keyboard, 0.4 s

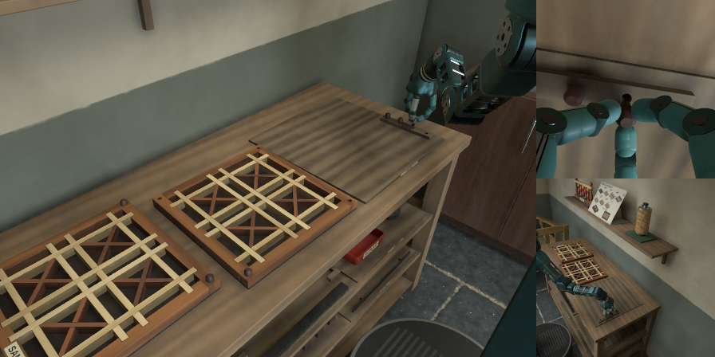R 493 684 1254, 0 100 0, 42 0 -91, 13, tips 0 -14 152, 13 7 152, -14 8 151. Base. Camera 745, 0 60 80, 100 0 0

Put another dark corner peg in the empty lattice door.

> r11 x13 thumb 0 3 -2 index -4 -2 -3 middle 3 -2 -3
